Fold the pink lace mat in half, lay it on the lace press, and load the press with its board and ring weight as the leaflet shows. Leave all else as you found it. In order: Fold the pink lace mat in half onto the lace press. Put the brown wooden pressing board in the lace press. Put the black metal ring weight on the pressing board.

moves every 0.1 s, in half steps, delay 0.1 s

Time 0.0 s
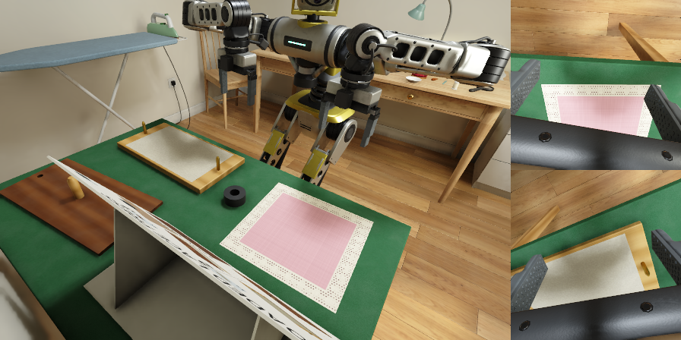C536 R488577444500600500569500428110e451531505 L556583401500600500570500428110e627540408

hold
B501500504
B502500515
B505500530
L502500500 B507500544
R502500498 B509501556
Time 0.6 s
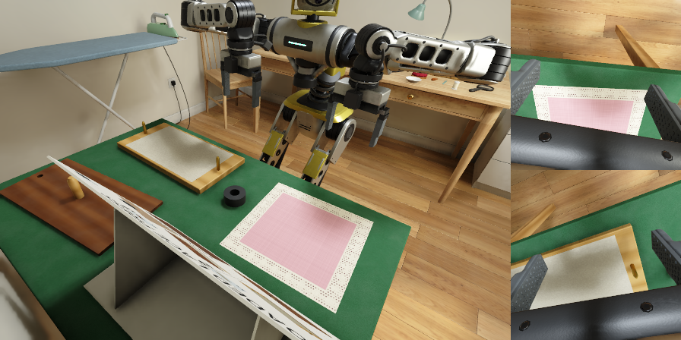C536 R491577438500600500574500433110e451531499 L562583400500600500574500433110e631540411

L502500500 B510501564
B511501569
B512500571
R500500500 B511500569
B510501564
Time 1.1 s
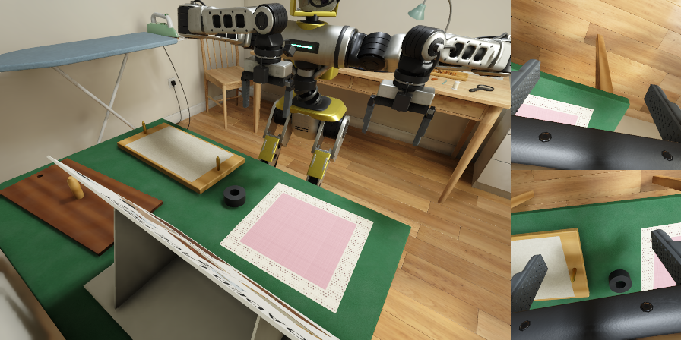C536 R510577420500600500588500453110e455531470 L588583401500600500589500454110e651540428

B509501556
B507500545
B505500531
B503500517
R498500500 L498500498 B505500502
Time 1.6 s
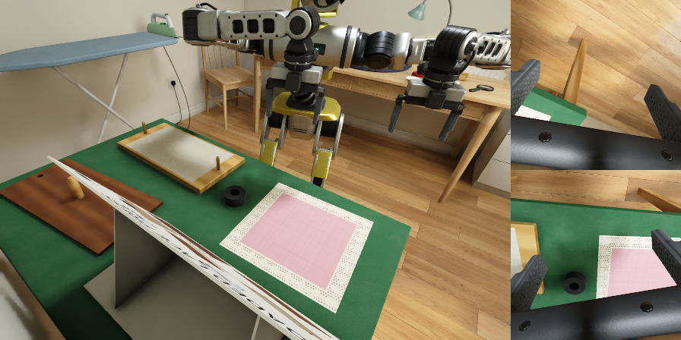C536 R525577411500600500595500469110e463531448 L606583406500600500595500470110e664540445

B514500487
B529499475
R496502496 L498502496 B544499466
B553498459
B556498456
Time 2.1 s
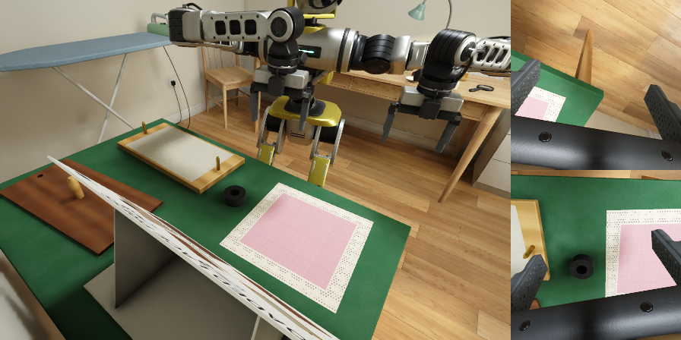C536 R512577399500600500592500462110e456531442 L592583388500600500593500462110e656540427

B553498457
B545498463
B534499473
B519500485
R504500502
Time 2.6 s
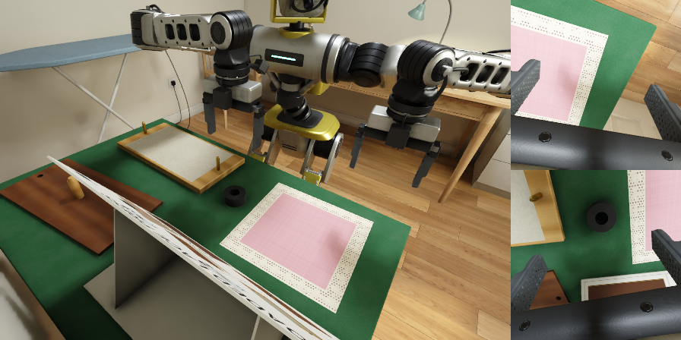C536 R488577382500600500586500450110e437531432 L566583360500600500587500450110e633539388

hold
hold
L500500500
hold
hold
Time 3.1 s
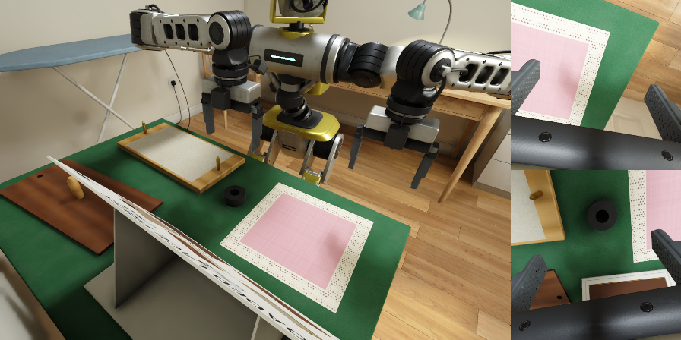C536 R488577383500600500586500450110e436531432 L566583360500600500586500450110e632540386

hold
R504504498500510500460 L498502496500510500460
R508508493500520500460 L493506491500520500460
R509510491500528500460 L491508487500528500460
R511512489500532500461 L491508485500532500464
R513514491500534500500 L489508483500534500500
